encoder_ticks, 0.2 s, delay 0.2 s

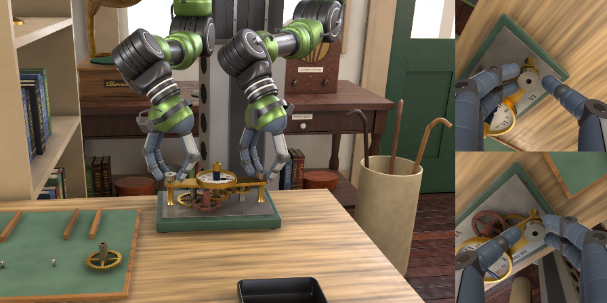R joints 33 -9 104 39 -87 103, 402 -353 98, -1 0 -100, -72 -70 1, 25, tips 0 -20 145, 12 22 147, -12 22 146. L joints -55 22 66 -39 -81 -98, 444 -176 98, -1 0 -100, 92 39 -1, 25, tips 0 21 145, 12 -21 146, -12 -22 147. Torso joints 817. Base. Camera 1265 -559 441, -89 33 -32, 34 94 2
2429,1949,3235,2488,1062,3221,25,0,-20,145,12,22,147,-12,22,146,1426,2301,2800,1604,1125,929,25,0,21,145,12,-21,146,-12,-22,147,817,0,0,2048

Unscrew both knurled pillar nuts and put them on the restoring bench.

2334,1868,3305,2160,1416,3921,16,0,-16,145,12,16,147,-12,18,146,1483,2205,2937,1900,1440,230,15,0,17,145,12,-16,146,-12,-15,146,817,0,0,2048
